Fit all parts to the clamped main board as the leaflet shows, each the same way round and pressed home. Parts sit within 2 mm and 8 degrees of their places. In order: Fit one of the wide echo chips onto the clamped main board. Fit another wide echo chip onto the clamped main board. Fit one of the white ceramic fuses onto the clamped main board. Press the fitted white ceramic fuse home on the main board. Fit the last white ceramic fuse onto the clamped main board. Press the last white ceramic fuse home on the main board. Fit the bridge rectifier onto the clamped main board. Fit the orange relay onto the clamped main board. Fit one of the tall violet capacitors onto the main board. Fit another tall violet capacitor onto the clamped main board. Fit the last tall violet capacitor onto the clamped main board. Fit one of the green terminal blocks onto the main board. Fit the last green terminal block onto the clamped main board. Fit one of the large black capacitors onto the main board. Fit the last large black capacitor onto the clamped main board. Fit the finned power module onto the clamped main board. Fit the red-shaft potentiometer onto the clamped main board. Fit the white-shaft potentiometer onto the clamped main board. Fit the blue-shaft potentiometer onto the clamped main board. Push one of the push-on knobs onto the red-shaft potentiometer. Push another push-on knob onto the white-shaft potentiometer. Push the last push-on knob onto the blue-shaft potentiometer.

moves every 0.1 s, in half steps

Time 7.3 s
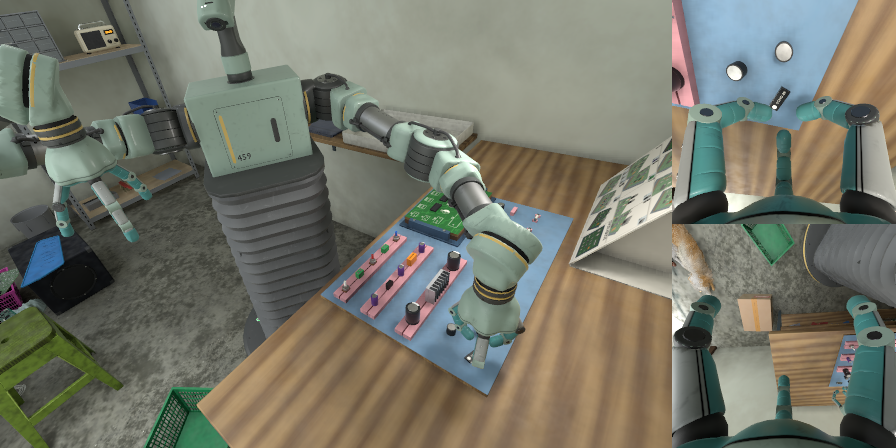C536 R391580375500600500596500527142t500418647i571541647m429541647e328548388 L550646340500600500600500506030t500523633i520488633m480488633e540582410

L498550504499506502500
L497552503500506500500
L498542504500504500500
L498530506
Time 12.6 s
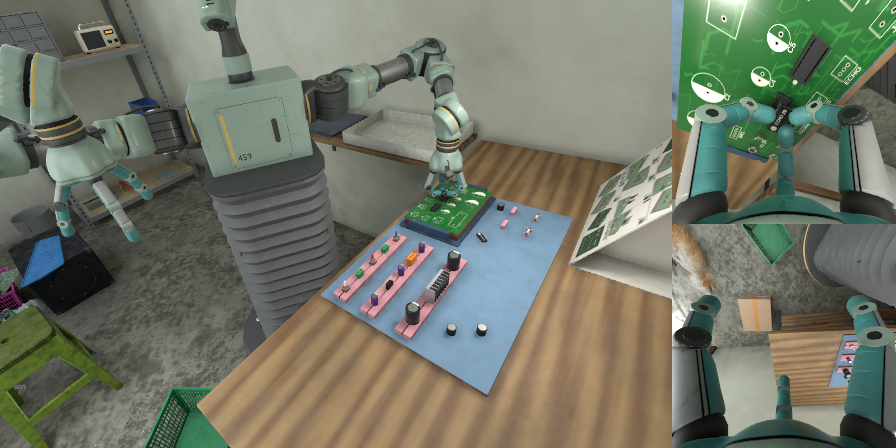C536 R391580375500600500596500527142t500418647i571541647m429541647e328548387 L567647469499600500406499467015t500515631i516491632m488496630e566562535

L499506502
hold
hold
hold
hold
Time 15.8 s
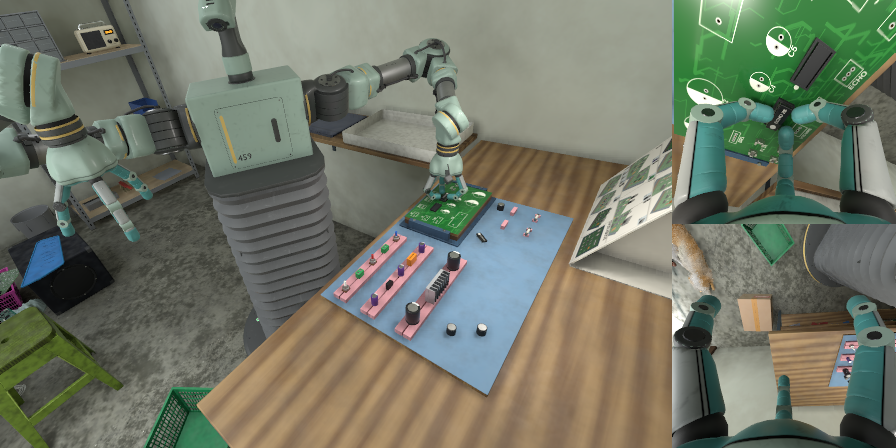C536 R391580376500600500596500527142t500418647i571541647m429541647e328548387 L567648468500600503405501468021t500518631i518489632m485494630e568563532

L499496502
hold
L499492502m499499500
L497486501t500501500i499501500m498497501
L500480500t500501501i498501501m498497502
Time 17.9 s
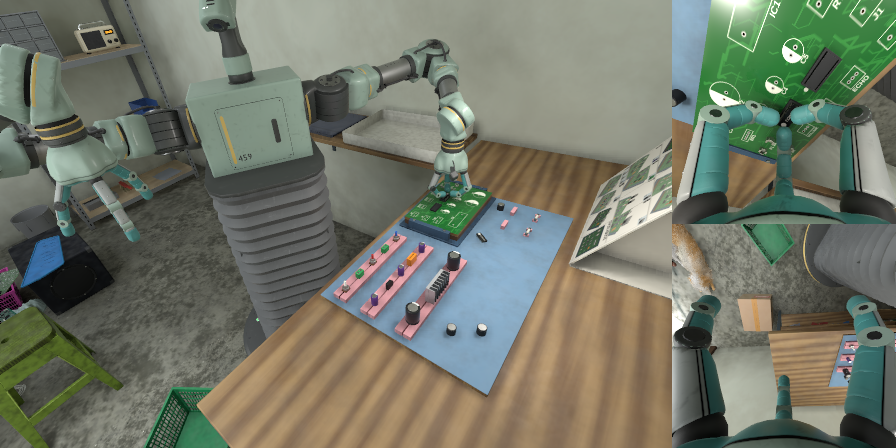C536 R391580376500600500596500527142t500418647i571541647m429541647e328548387 L570645466500600500405500468019t500518632i514492631m485491631e568563533

L499496502
hold
L499494502
L499486502
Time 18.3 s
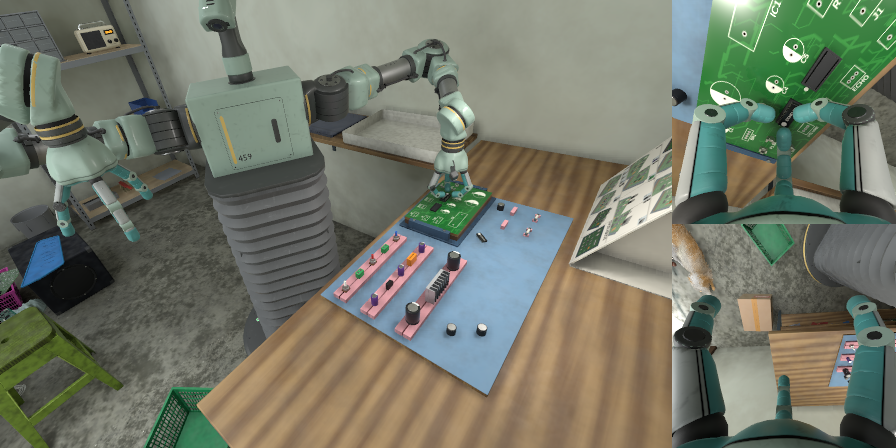C536 R391580376500600500596500527142t500418647i571541647m429541647e328548387 L570645466500600500405500468023t500520632i517490633m483490632e568563533

L497476501
L499468502
L499466502
L499472502
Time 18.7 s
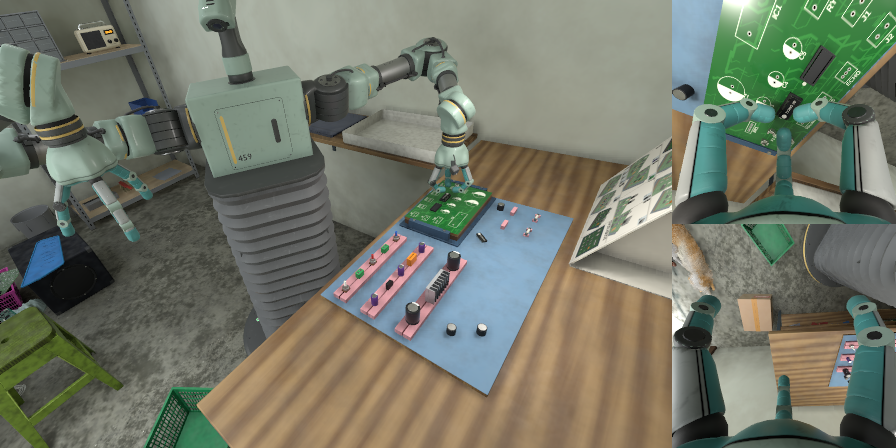C536 R391580376500600500596500527142t500418647i571541647m429541647e328548387 L570640466500600500405500468024t500520632i517490633m483490632e567562534

L497480501
hold
hold
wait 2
Lt500502502i502499502m498499502
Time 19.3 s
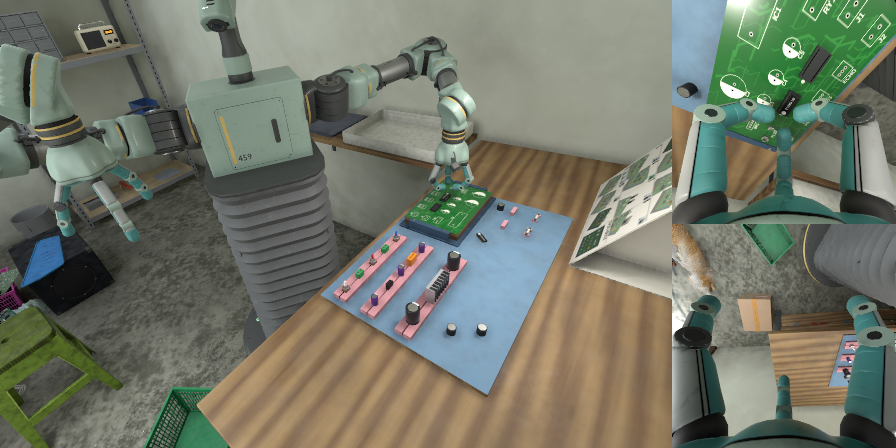C536 R391580376500600500596500527142t500418647i571541647m429541647e328548387 L570639466500600500405500468024t500520633i517490633m483490633e567561534

Lt500513509i514492511m486492511
Lt500535516i533481516m467481516
Lt500552512i546474511m454474511
Lt500541504i539477502m460477502
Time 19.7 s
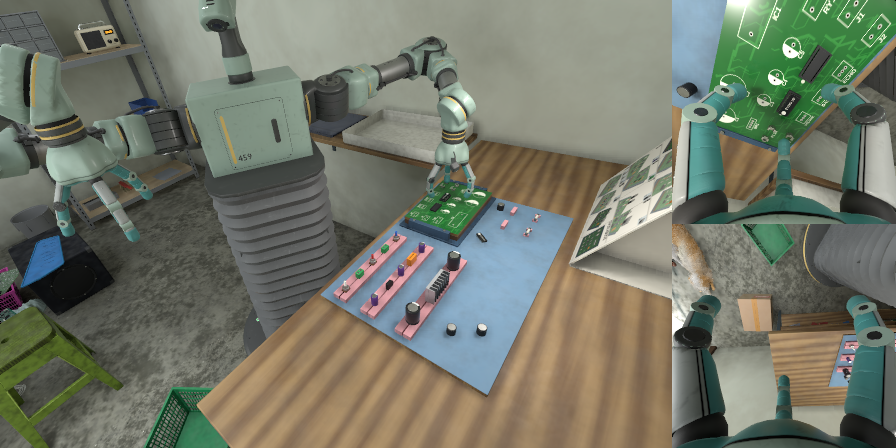C536 R391580376500600500596500527142t500418647i571541647m429541647e328548387 L570639466500600500405500468113t500564650i556468650m444468650e567561534

Lt500522498i523487497
Lt500512498
Lt500506499
hold
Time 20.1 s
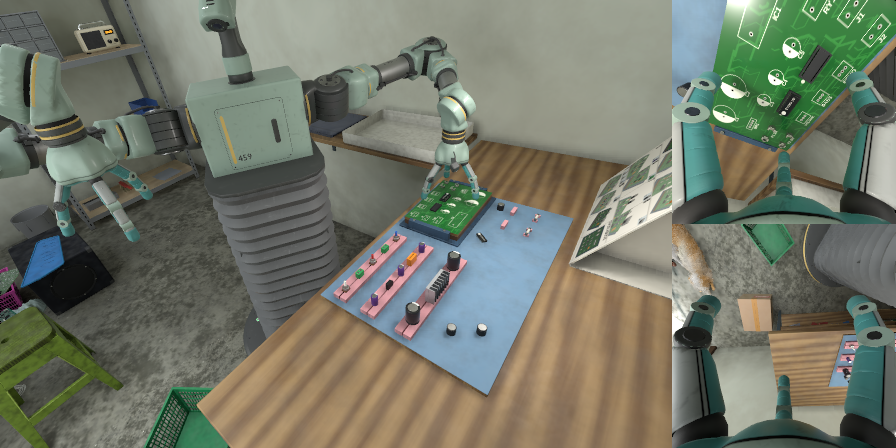C536 R391580376500600500596500527142t500418647i571541647m429541647e328548387 L570639466500600500405500468142t500581647i570459647m429459646e567561534

L500494500500498500500t500491500i494503500m506503500
L501484498t500487500i490506500m511506500
L505472489501494498500t500489499i490506500m510506500
L513460469503486493500t500493500i491505500m510506500e520510472
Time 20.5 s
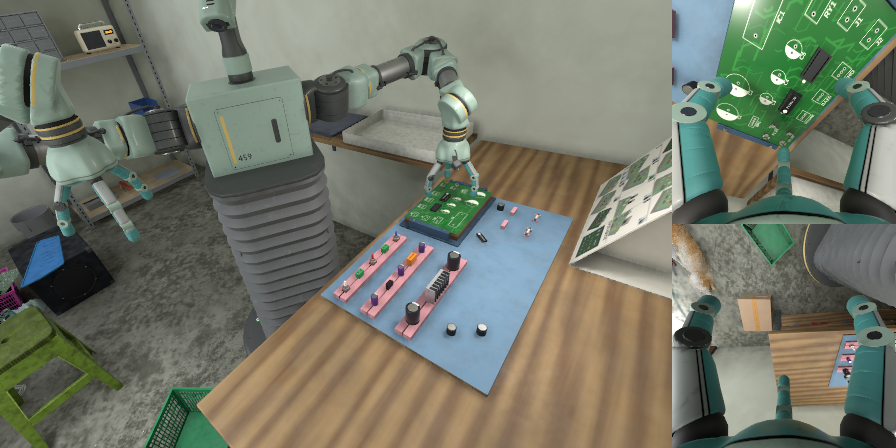C536 R391580376500600500596500527142t500418647i571541647m429541647e328548387 L570636465501600500406501466122t500568647i560466647m440465647e567561534

L526458441506474485500t500495500i490505500m510506500e539518432
L543464410511460479500t500496500i490506500m510506500e558530390
L553478386515450474500t500495500i491506500m510506500
L558488374518446473500t500493500i490506500m510506500
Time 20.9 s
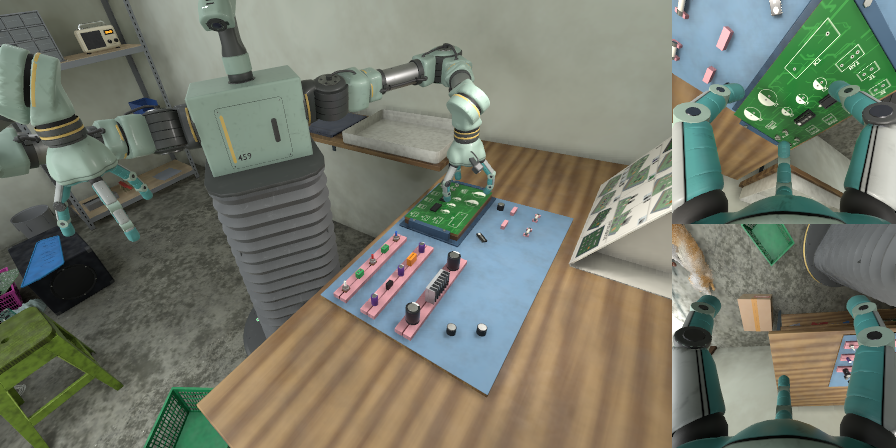C536 R391580376500600500596500527142t500418647i571541647m429541647e328548387 L578631451511599508416514447099t500562647i548472647m452473647e574565519

L554498377518448473500t500492500i490506500m510506500
L546506391518454477500t500492500i490506500m510506500
L535518415514462482500t500492500i490506500m510506500
L521532448509476489500t500492500i495502500m504502500
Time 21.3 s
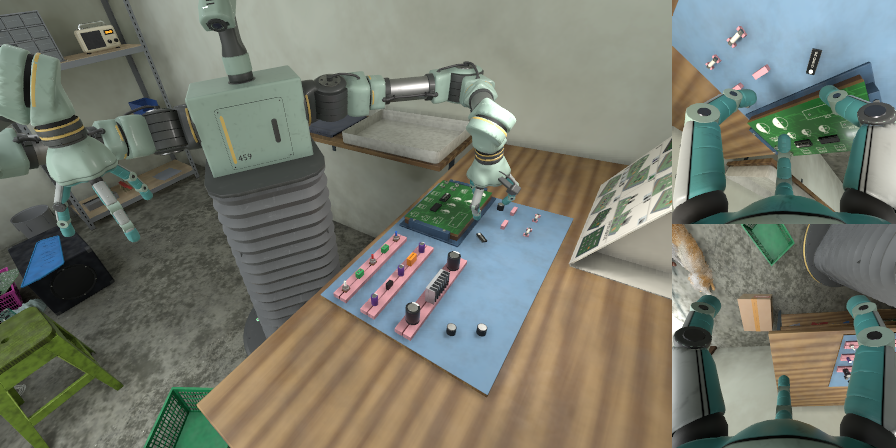C536 R392580375500600500596500527142t500418647i571541647m429541647e328548387 L586633433519596521435528430074t500551647i536479647m464480647e581573493

L509540478t500492500i495502500m504502500
L502534494t500489500
L500522500t500498499i496503499m504502499
L499512502t500498500i499501500m502501500
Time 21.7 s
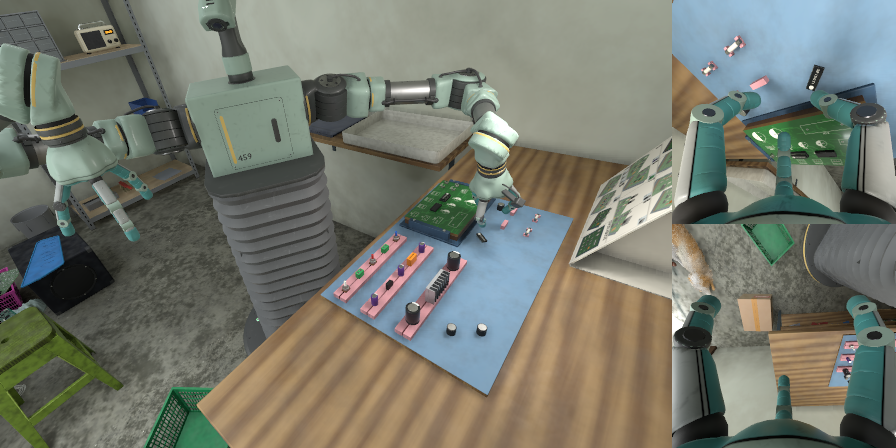C536 R391580376500600500596500527142t500418647i571541647m429541647e328548387 L587639432520595523438530428063t500543647i532481647m467481646e581576488

Lt500498500i498501500
Lt500492499i493504499m506503499
Lt500496500i501500500m499500500
Lm498499500
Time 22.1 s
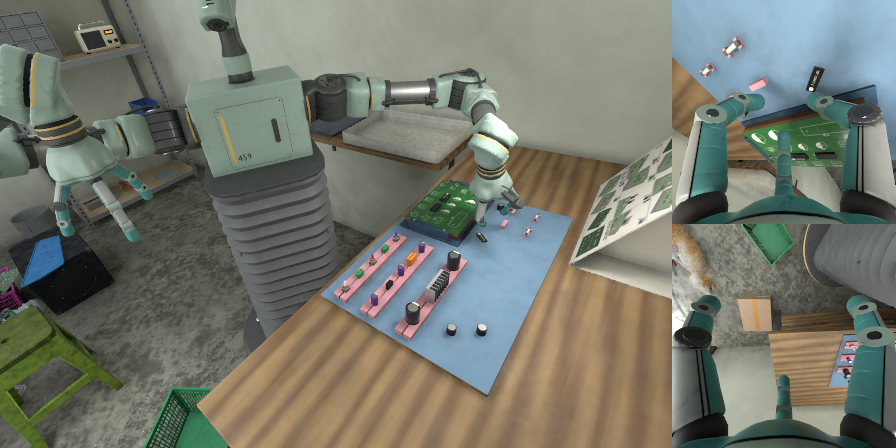C536 R391580376500600500596500527142t500418647i571541647m429541647e328548387 L587639432520595523438530428056t500538646i530483646m469482646e581576488

Li504498500
Lm499499500
hold
L499504502
L504514502
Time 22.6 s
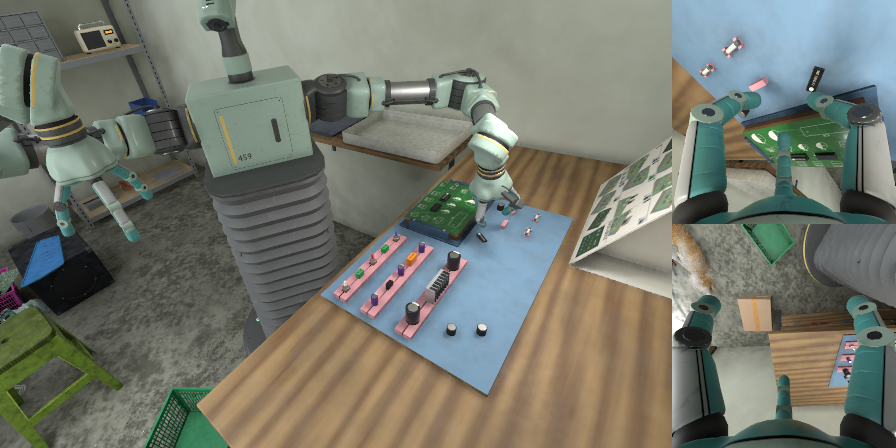C536 R391580376500600500596500527142t500418647i571541647m429541647e328548387 L587640432520595523438530428060t500538647i533481646m467481646e581576488

L504528502
L501540503
L499540502
L497532501
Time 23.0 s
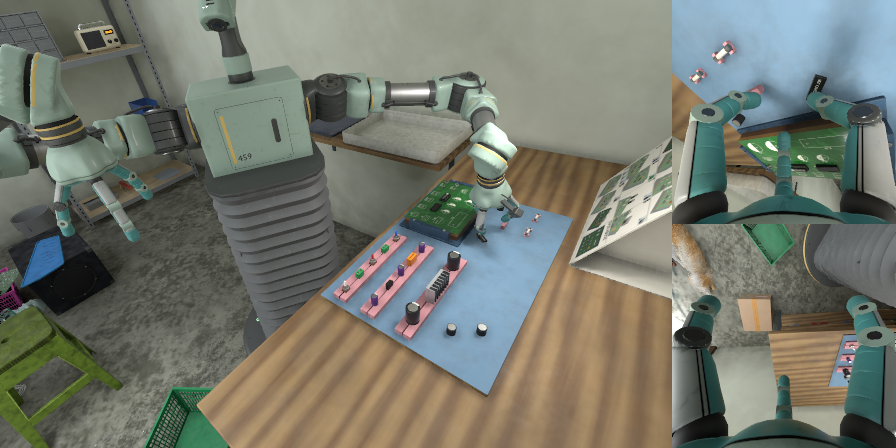C536 R391580376500600500596500527142t500418647i571541647m429541647e328548387 L587646432520595523438531428060t500538647i533481646m467481646e581578488

L497518501
hold
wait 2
L499500502
L499502502
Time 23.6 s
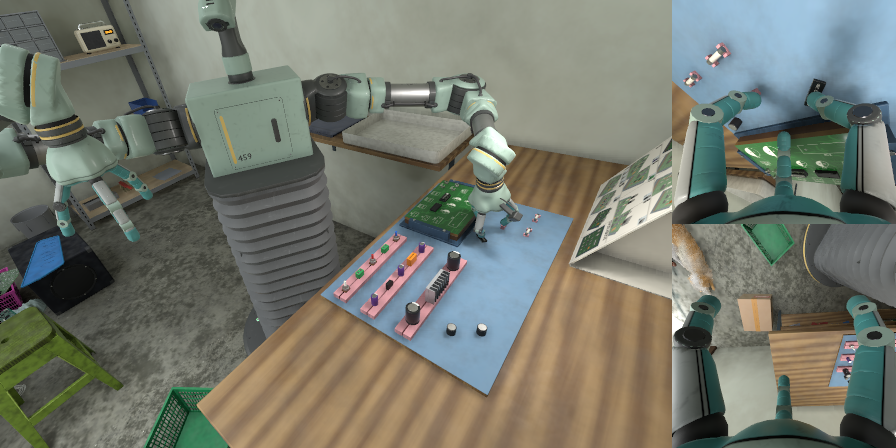C536 R391580376500600500596500527142t500418647i571541647m429541647e328548387 L587648432520595523438530428060t500538647i533481646m467481646e581579488

L503502499
L503502497
L509502493
L512502487
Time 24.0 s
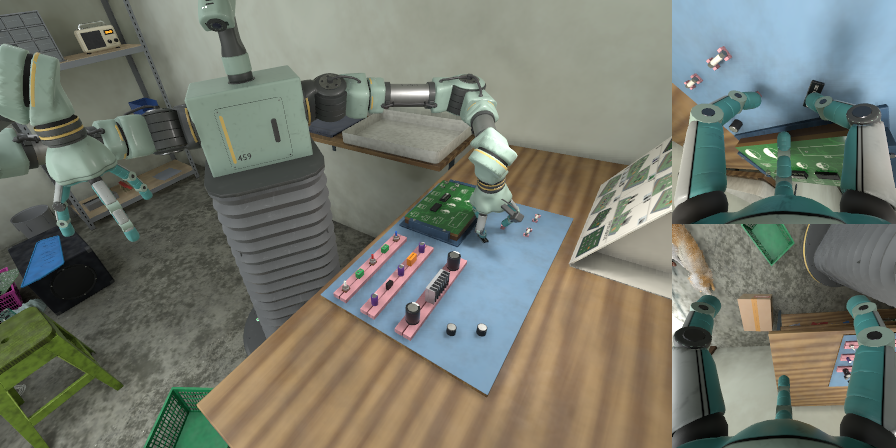C536 R391580376500600500596500527142t500418647i571541647m429541647e328548387 L588648431520595523437530428059t500536646i533481646m467481646e581579487

L512500487
L509500489501500498500
Lt500503500
hold
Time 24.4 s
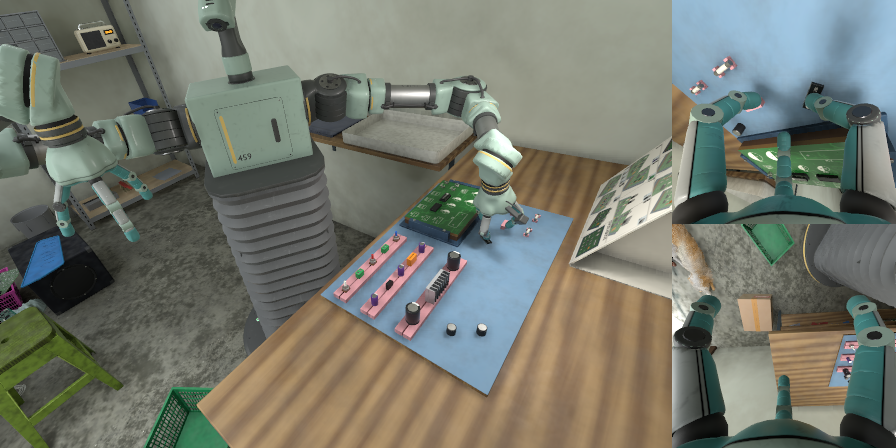C536 R391580376500600500596500527142t500418647i571541647m429541647e328548387 L589649429520595523438530428059t500536646i533481646m467481646e581579485

Lt500504501
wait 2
L499492502t500504501
L499486502t500505501
L499474502
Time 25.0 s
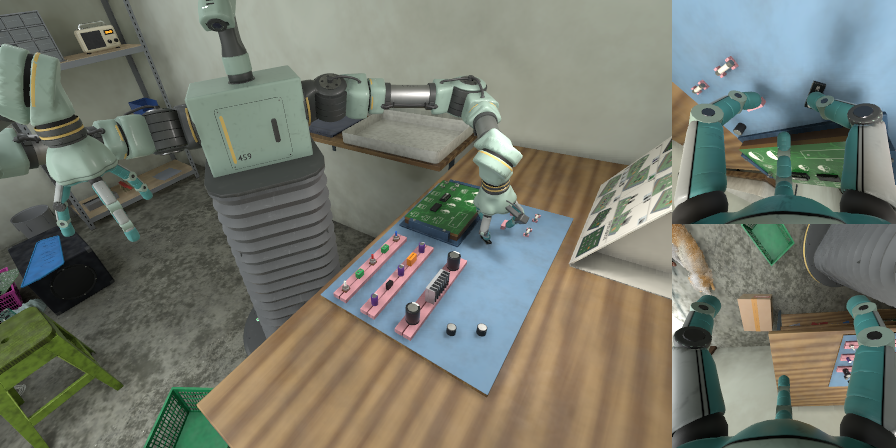C536 R391580376500600500596500527142t500418647i571541647m429541647e328548387 L590648429520595523438531428061t500539647i533481646m467481646e581579485

L499466502t500500501
L499466502t500498500
L497474501t500497499
L497484501t500498499
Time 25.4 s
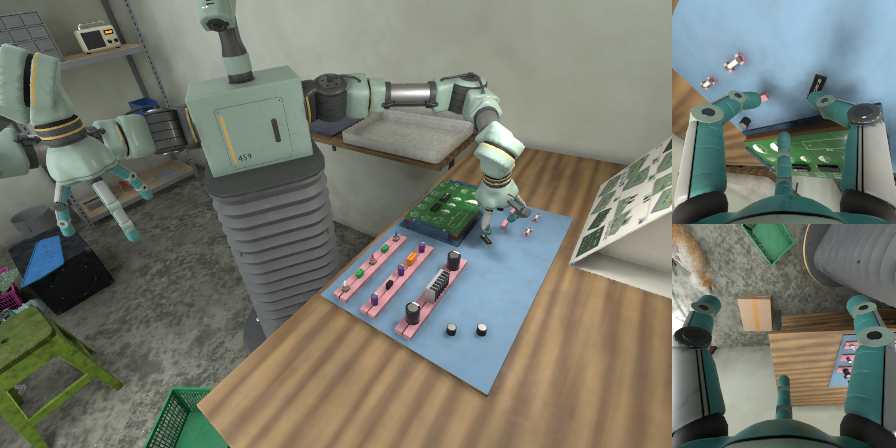C536 R391580376500600500596500527142t500418647i571541647m429541647e328548387 L590643429520595523438531428060t500539647i533481646m467481646e581578486

hold
hold
hold
hold
Lt500506502i505497502m494497502
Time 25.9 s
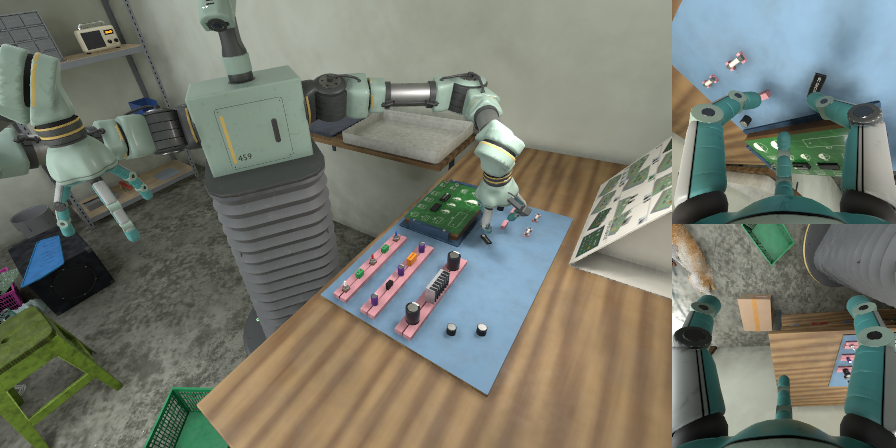C536 R391580376500600500596500527142t500418647i571541647m429541647e328548387 L590643429520595523438531428060t500538647i533481646m467481646e581577486

Lt500517503i515491503m485491503
Lt500534502i528483502m472484502
Lt500533499i529483499m472484499
Lt500524497m480489498
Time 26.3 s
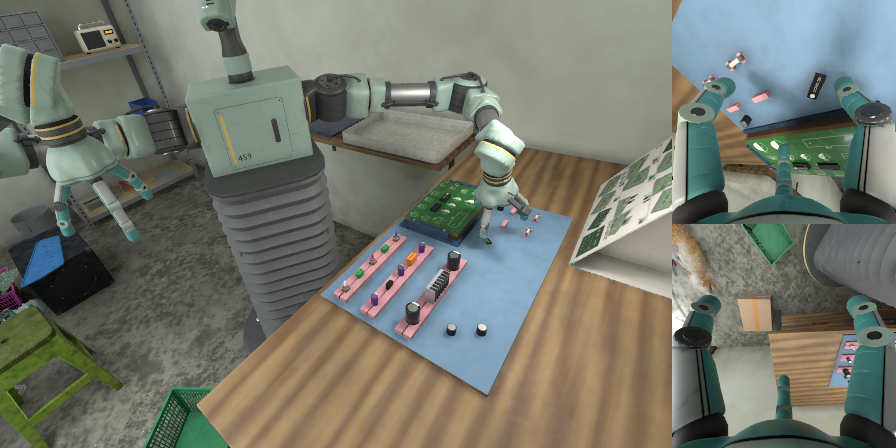C536 R391580376500600500596500527142t500418647i571541647m429541647e328548387 L590643429520595523438531428129t500574649i562464649m438464649e581577486

Li512493497m487493497
Lt500503499
Lt500502500
Lt500499500i499501500m501500500
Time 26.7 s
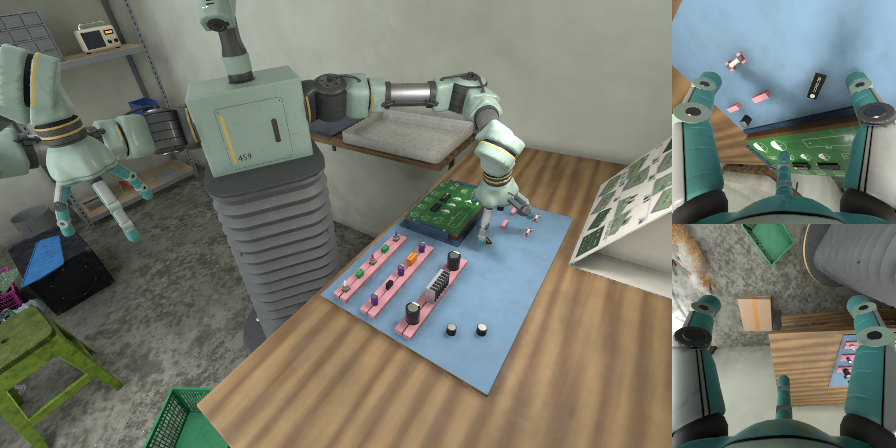C536 R391580376500600500596500527142t500418647i571541647m429541647e328548387 L590643429520595523438531428142t500581647i570459647m429460647e581577486

L499490502500496500500t500486500i491505500m509505500
L497482501499492502500t500488500i490506500m510505500
L496474498497478503500t500491499i491505499m509505499
L495470496493464506500t500495499i491505499m508505499
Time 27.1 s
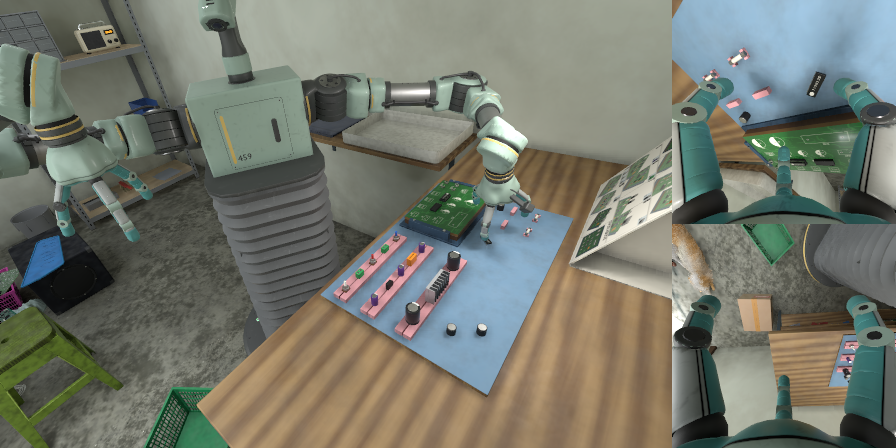C536 R391580376500600500596500527142t500418647i571541647m429541647e328548387 L589640429518596524442529424119t500567647i558466647m441466647e581577485

L494474493489444506500t500496499i491505499m509505499
L496478490484428507500t500495500i490506500m510506500
L494484489483416506500t500494500i489506500m511506500
L494490489479408504500t500492500i489507500m511506500
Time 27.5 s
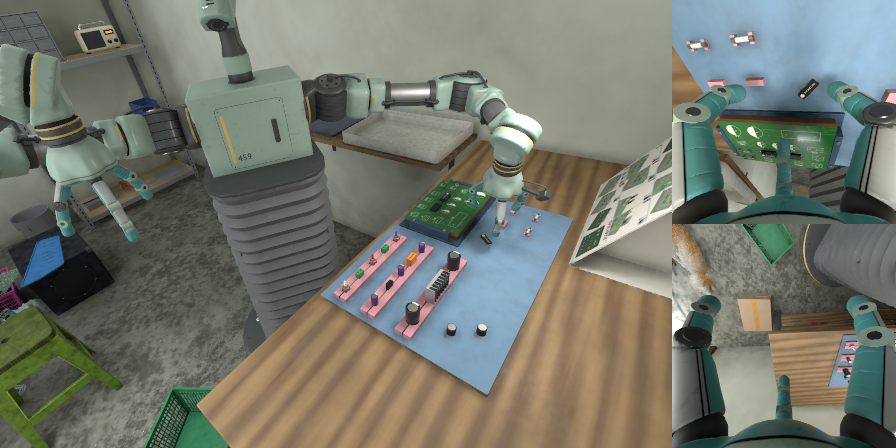C536 R391580376500600500596500527142t500418647i571541647m429541647e328548387 L588637427505598520477521405096t500560647i546473646m453473646e581577486

L491492490478406502500t500492500i489506499m511506500
L489496489478406500500t500492500i489506494m510506495
L489498489479410498500t500492500i490506490m510506491
L489500489481414494500t500492500i489506488m511507487
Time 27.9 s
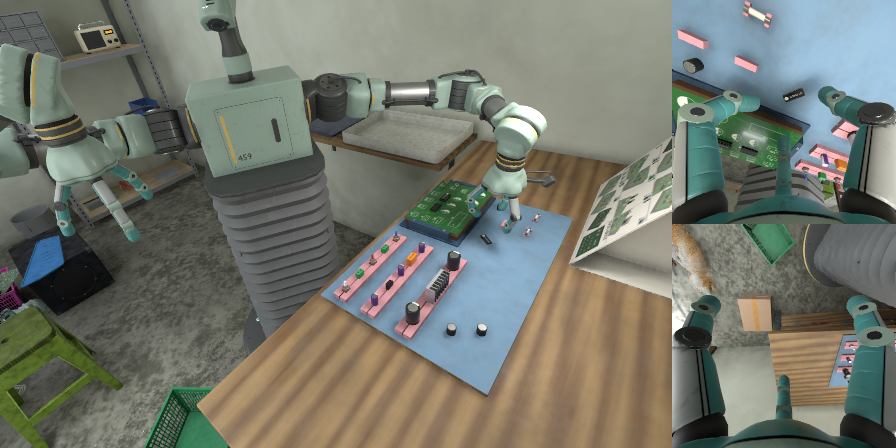C536 R391580376500600500596500527142t500418647i571541647m429541647e328548387 L587637424498600508528509404067t500550647i531482639m467481640e581577489

L490502492483424493500t500489495i490506492m510506491
L491506494486434492500t500488491i491506496m510506495
L493518497491454496500t500488489i493504499m508504499
L496532498494474498500t500487491
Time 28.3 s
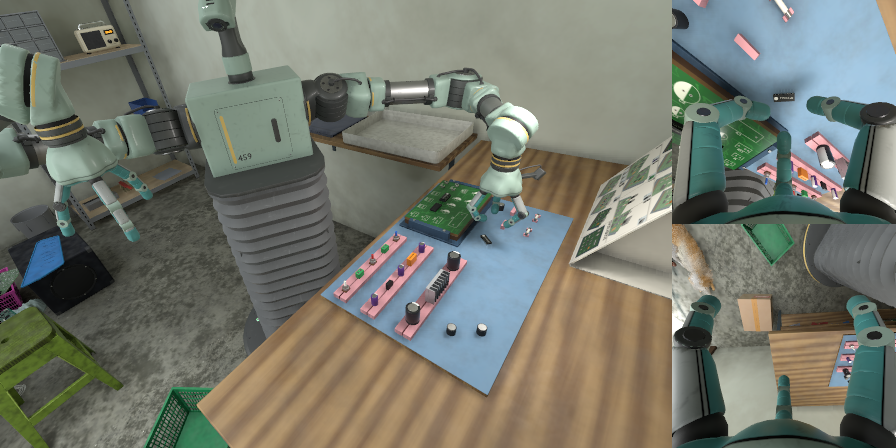C536 R391580376500600500596500527142t500418647i571541647m429541647e328548387 L586639423500600501559501419040t500534637i521488633m479488633e581577493

L498534499m502501500
L497528501t500493498
L497516501t500495499
Lt500506502i498501499m502501499
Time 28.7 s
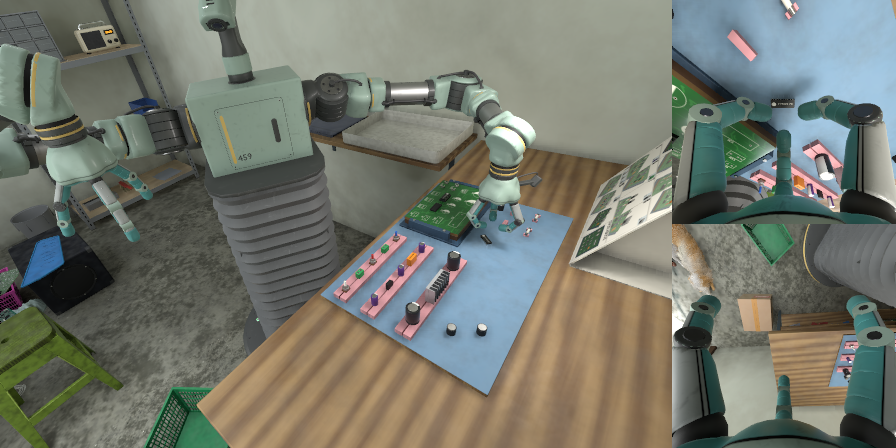C536 R392580376500600500596500527142t500418647i571541647m429541647e328548387 L586644423500600500561500421032t500525633i520488633m480488633e580578493

L497502501t500501501i501500500m500500499
Lt500497499i501500500
L499498502m499500500
hold
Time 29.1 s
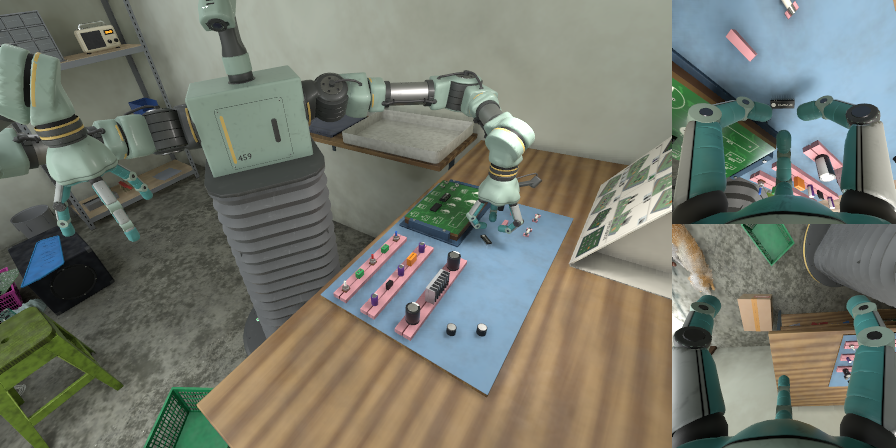C536 R391580376500600500596500527142t500418647i571541647m429541647e328548387 L586644423500600500561500421031t500524633i520489633m480489632e580578493

hold
L499504502
L498514504
L497534503
L497548503
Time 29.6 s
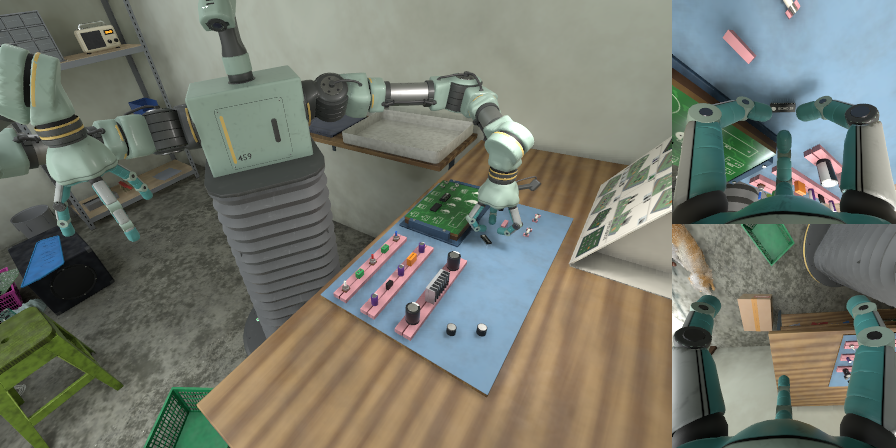C536 R391580376500600500596500527142t500418647i571541647m429541647e328548387 L586648423500600500561500421031t500524633i520489633m480489632e580579493

L497552503500498500500
L498548504
L498534504
L498522504
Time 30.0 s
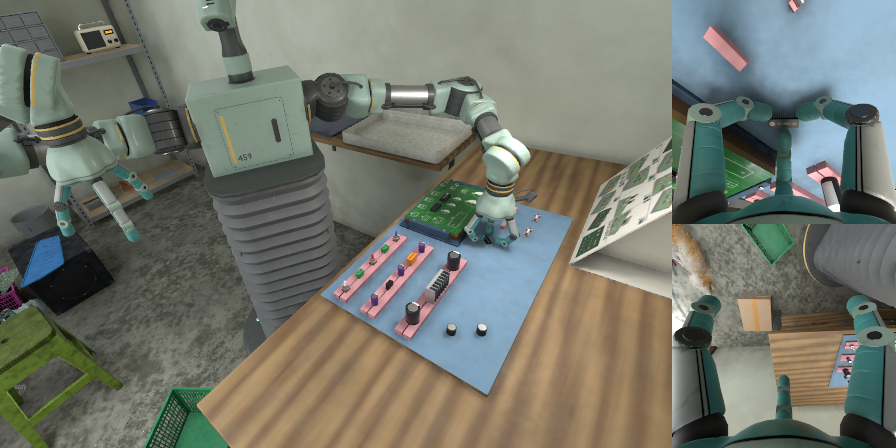C536 R391580376500600500596500527142t500418647i571541647m429541647e328548387 L586656423500600500562501421031t500524633i520489633m480489632e580581492

L497510501
L497504501
hold
hold
Lt500496500i496502500m503502500
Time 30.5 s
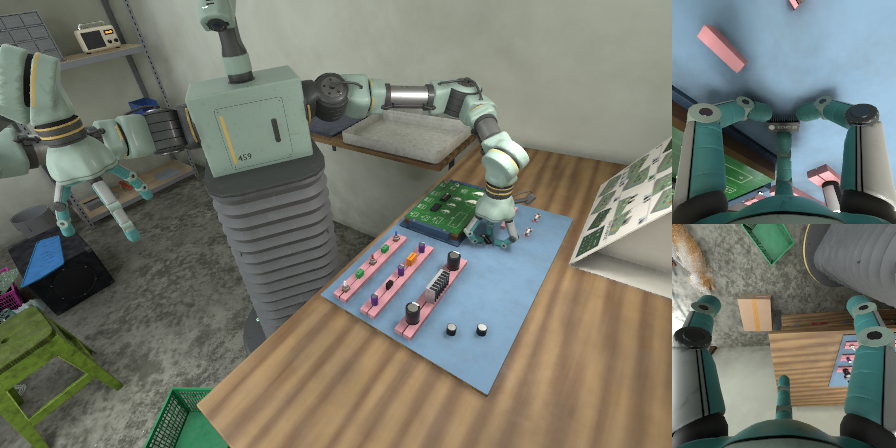C536 R391580376500600500596500527142t500418647i571541647m429541647e328548387 L586657423500600500562500421031t500523632i520489632m480489632e580582492

Lm504502500
Lt500496500i496502500
Lt500497500i496502500m504502500
Lt500497500i496502500m504502500
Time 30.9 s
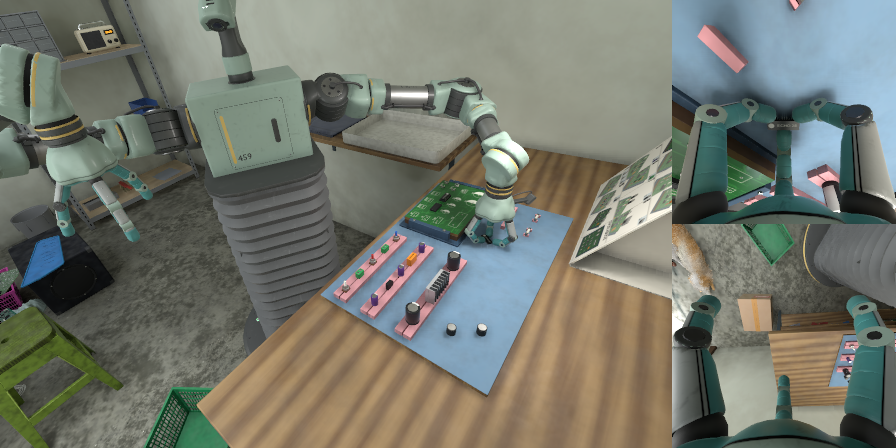C536 R391580376500600500596500527142t500418647i571541647m429541647e328548387 L586657423500600500562500421021t500519633i516491633m484491633e580582492

Lt500496500i496502500m499500500
Lt500496500i495502500m499499500
Lt500495500i495503500
Lt500496500i495503500
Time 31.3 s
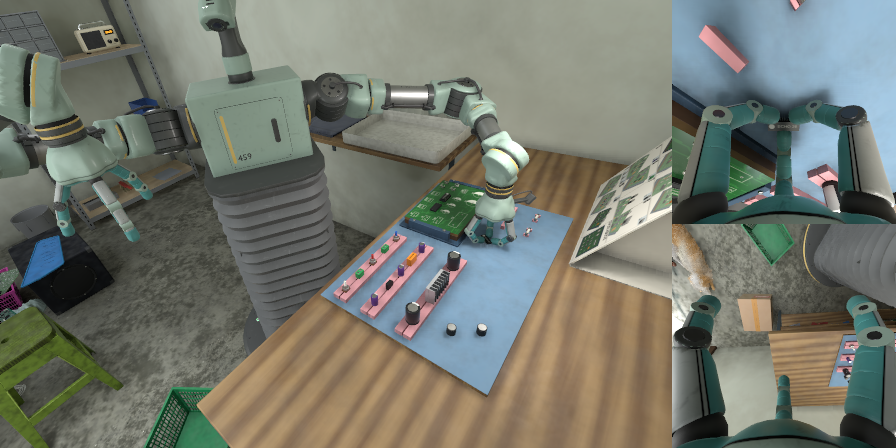C536 R391580376500600500596500527142t500418647i571541647m429541647e328548387 L586657423500600500562500421016t500514633i512493633m482490633e580582492

Lt500495500i495503500
Lt500495499i495503499
Lt500497499i494503499
Lt500501499i494503499
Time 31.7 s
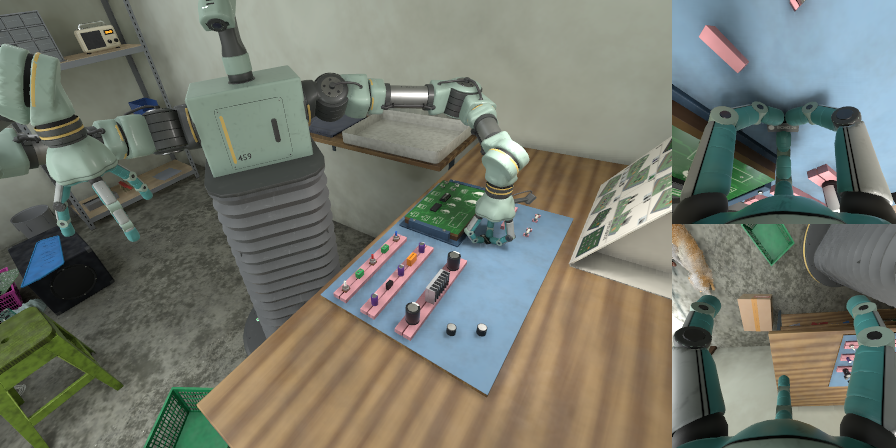C536 R391580376500600500596500527142t500418647i571541647m429541647e328548387 L586657423500600500562500421012t500511633i508496633m481489633e580582492

Lt500499498i498500498m503502498
Lt500496497i495502495m506504496
Lt500493496i492503493m510505494
L499496502i491504493m511506494
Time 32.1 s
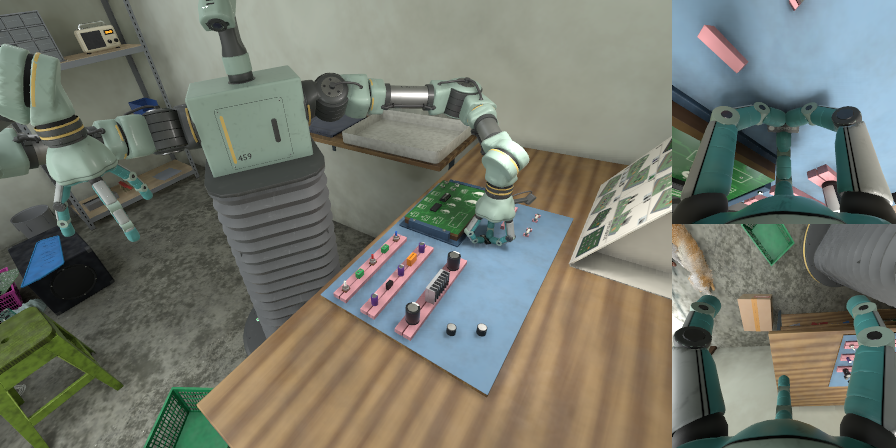C536 R391580376500600500596500527142t500418647i571541647m429541647e328548387 L586657423500600500562500421010t500510632i507498632m482489632e580582492

L499488502
L498474504i492502495
L496450505498502499500m510507494
L488428513498508499500
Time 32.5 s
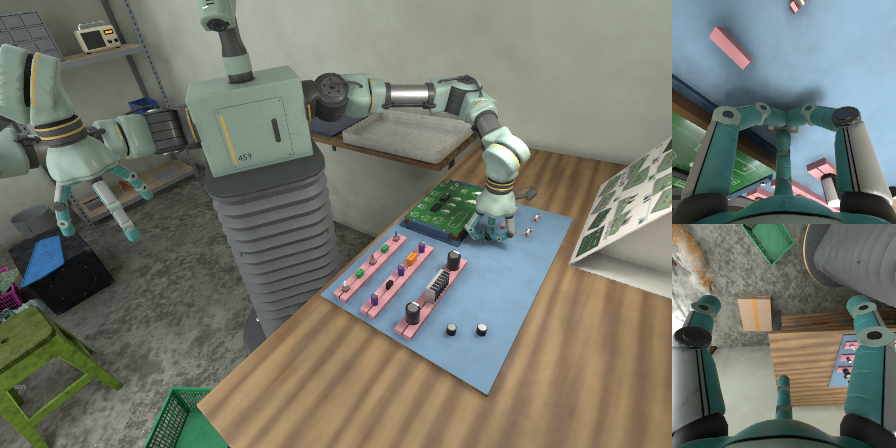C536 R392580376500600500596500527142t500418647i571541647m429541647e328548387 L586652424500600500561500421009t500509632i507499631m482489633e580581493

L471412534500526500500
L450412559500546500500
L428430587500568500500
L412454605502580501500t500494496i493500496m510508494
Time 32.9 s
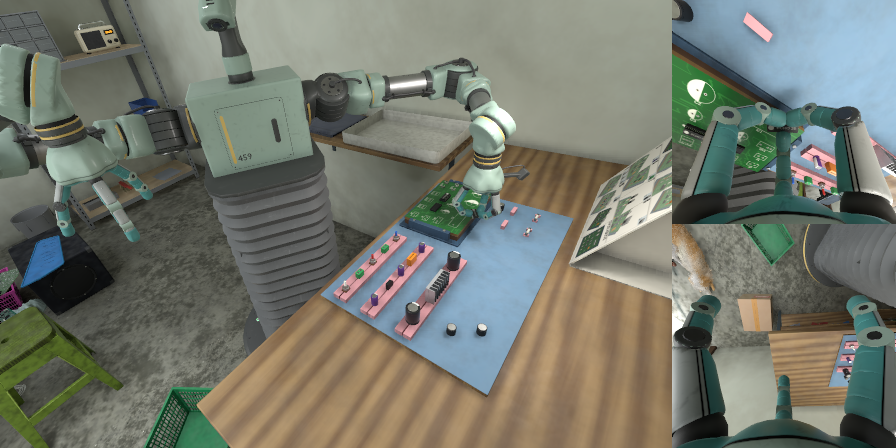C536 R391580376500600500596500527142t500418647i571541647m429541647e328548387 L578640433500600499538499408009t500509632i507499631m482489633e580572502

L407478611502584501500
L411494606502582501500e475438578
L420506595501572503500e474452563
L434516577501560503500
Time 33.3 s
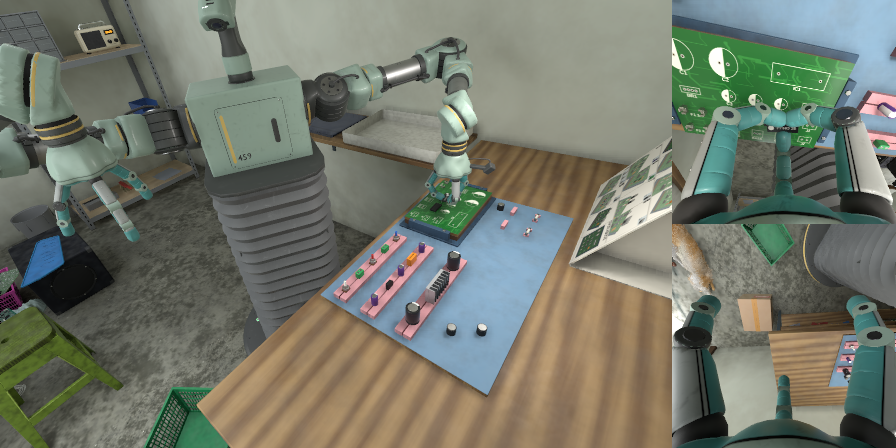C536 R391580376500600500596500527142t500418647i571541647m429541647e328548387 L564639450501600500494500400009t500509632i506498631m482489633e576560515

L455530553501540503500
L476540527i493499497
L491536511
L497526503
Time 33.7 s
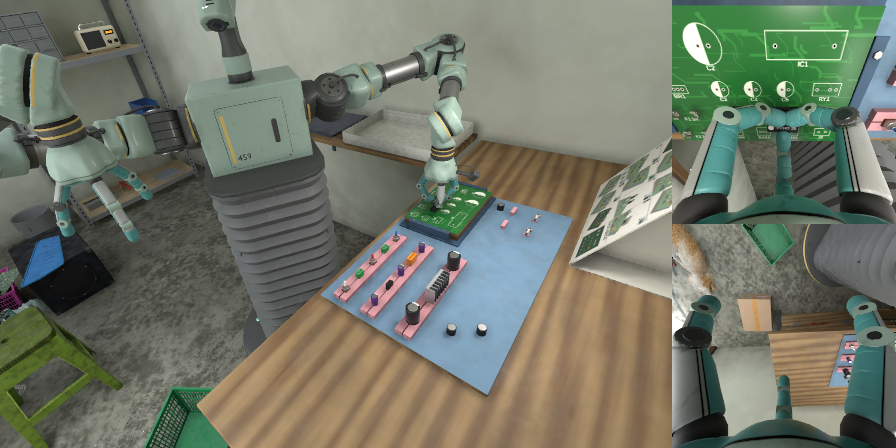C536 R391580376500600500596500527142t500418647i571541647m429541647e328548387 L560645455500600501481501402009t500509632i506498632m482489633e574559518

L499514502
hold
L499502502
Li493498497m510509493
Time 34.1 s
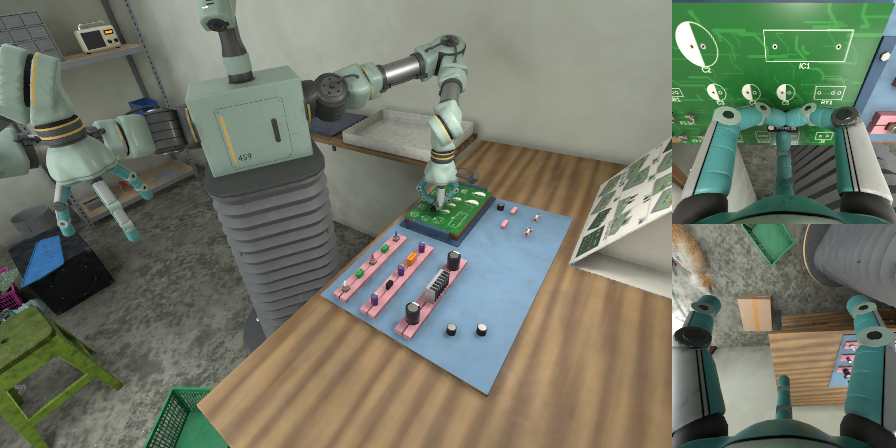C536 R391580376500600500596500527142t500418647i571541647m429541647e328548387 L560646455500600501481501402009t500509632i506498632m482489633e575559517

hold
hold
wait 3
L497500501499496497500
L497504501500492496500
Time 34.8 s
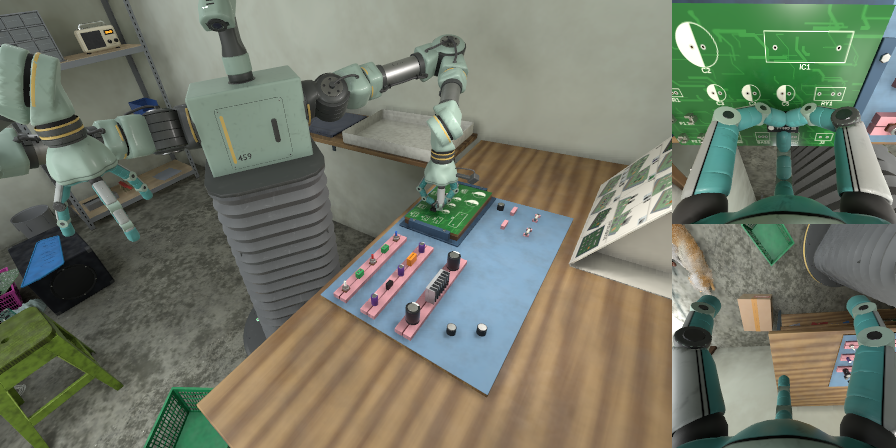C536 R391580376500600500596500527142t500418647i571541647m429541647e328548387 L560647455500600500482500402009t500509632i506498632m481489633e575559517

L497506501t500494495i493497498
L499506502
L499506502
hold
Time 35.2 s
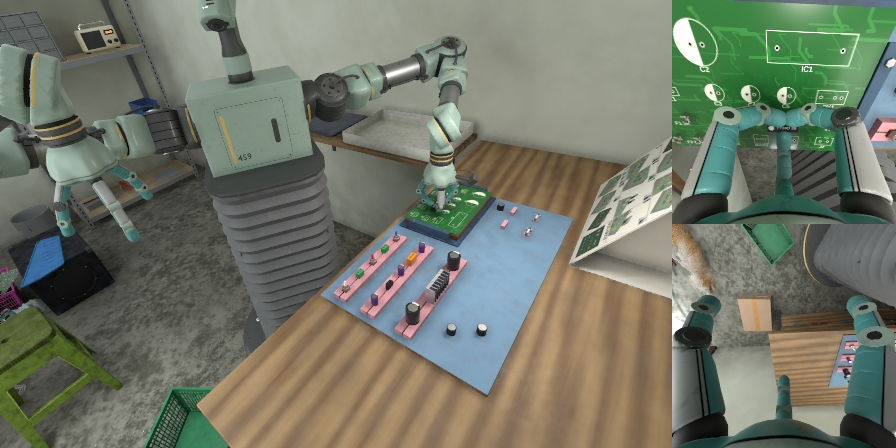C536 R391580376500600500596500527142t500418647i571541647m429541647e328548387 L560648455502600500485501401009t500509632i506498632m481489633e575560517

L497502501t500495496i492502494m511506494
hold
hold
hold
L499498502
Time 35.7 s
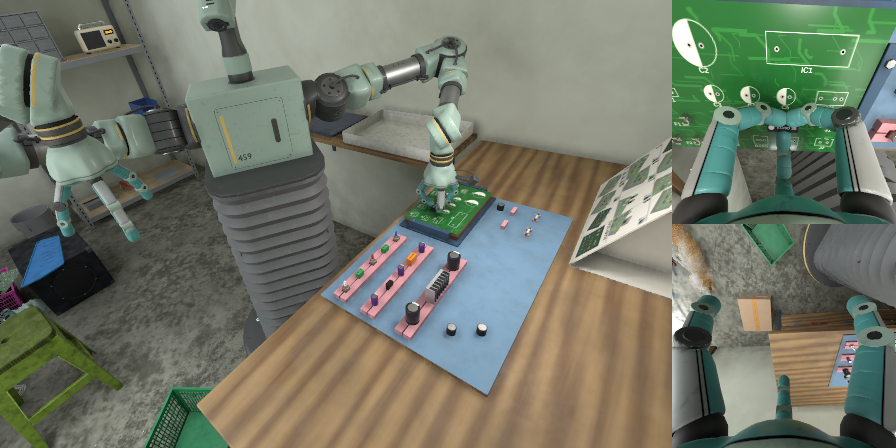C536 R391580376500600500596500527142t500418647i571541647m429541647e328548387 L560648454502600501485501401009t500509632i506499632m482489632e575560516

hold
hold
hold
Lt500495497i493501495m508506495
